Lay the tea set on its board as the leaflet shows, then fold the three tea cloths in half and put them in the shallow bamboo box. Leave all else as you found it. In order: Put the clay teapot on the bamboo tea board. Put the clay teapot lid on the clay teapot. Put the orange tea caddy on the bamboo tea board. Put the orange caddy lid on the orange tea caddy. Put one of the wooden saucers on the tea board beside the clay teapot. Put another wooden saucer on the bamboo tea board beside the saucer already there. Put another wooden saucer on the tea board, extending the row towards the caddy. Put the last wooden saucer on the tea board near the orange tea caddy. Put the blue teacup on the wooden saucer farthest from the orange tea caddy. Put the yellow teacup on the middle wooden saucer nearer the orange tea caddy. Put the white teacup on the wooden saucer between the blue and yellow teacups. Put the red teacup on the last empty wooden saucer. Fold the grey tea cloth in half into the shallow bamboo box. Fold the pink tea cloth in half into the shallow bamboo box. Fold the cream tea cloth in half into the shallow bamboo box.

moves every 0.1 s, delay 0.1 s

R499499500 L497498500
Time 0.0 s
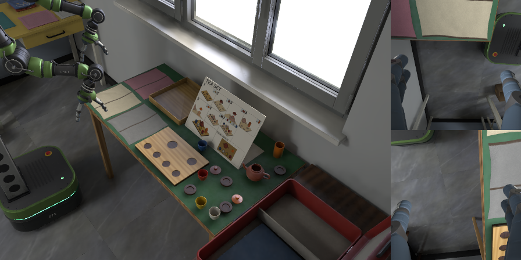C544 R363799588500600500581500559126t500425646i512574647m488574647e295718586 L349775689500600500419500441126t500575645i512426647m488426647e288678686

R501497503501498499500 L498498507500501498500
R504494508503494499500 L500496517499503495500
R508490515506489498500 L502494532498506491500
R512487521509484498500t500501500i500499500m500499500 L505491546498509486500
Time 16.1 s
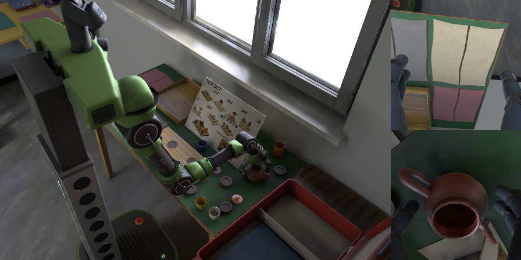C544 R567828516500600500403500476108t500437645i512563646m488563646e477777465 L366782646500600500435500576126t500575645i512426647m488426647e383778565

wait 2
Rt500508500i500490500m500490500
Rt500512500i500487500m500487500
Rt500512500i500487500m500487500
Rt500512500i500488500m500488500
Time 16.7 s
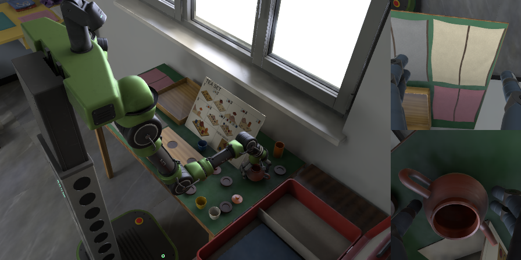C544 R567828516500600500403500476089t500446646i512553646m488553646e477777465 L366782646500600500435500576126t500575645i512426647m488426647e383778565

Rt500503500i500497500m500497500
Rt500507500i500494500m500494500
Rt500514499i500490500m500489500
Rt500517499i500487500m500486500
hold
Rt500519498i500485499m500484499
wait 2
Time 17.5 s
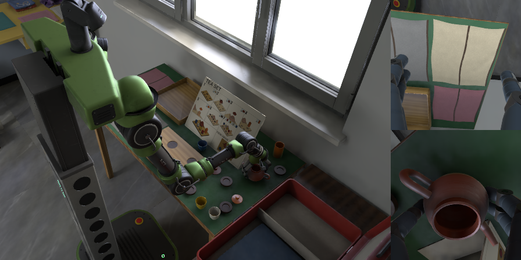C544 R567828516500600500403500476076t500453645i512546646m488547646e477777465 L366782646500600500435500576126t500575645i512426647m488426647e383778565

R498489499
R497477498
R494462497t500517499i500486499
R488452496
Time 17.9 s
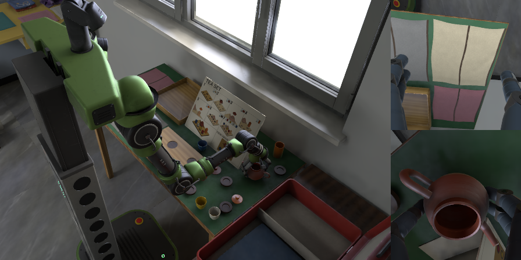C544 R567825515500600500403500476076t500453645i512546646m488547646e477777465 L366782646500600500435500576126t500575645i512426647m488426647e383778565

R476453497500501500500
R464460499500503500500
R452472501499504501500 L499499499
R446482502499504501500
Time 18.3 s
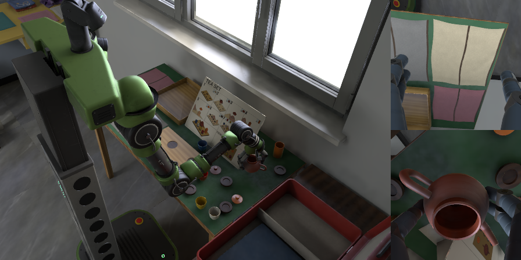C544 R557809515501600500402501478076t500452645i512546646m488547646e472779463 L366782646500600500435500576126t500575645i512426647m488426647e383778565

R442488503500504501500
R442491504500504500500
R442492506500505500500
R442494508500505500500
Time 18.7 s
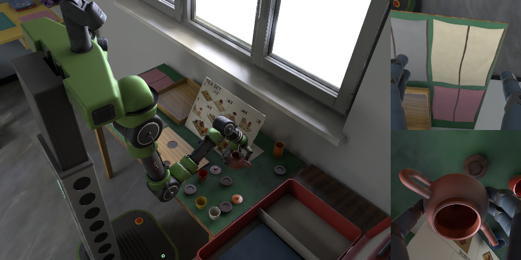C544 R538806516501600500402501483076t500452645i512546646m488547646e462781458 L366782646500600500435500576126t500575645i512426647m488426647e383778565

R444495514500505501500
R446497519500505501500
R449498527500505501500
R452501532500505501500
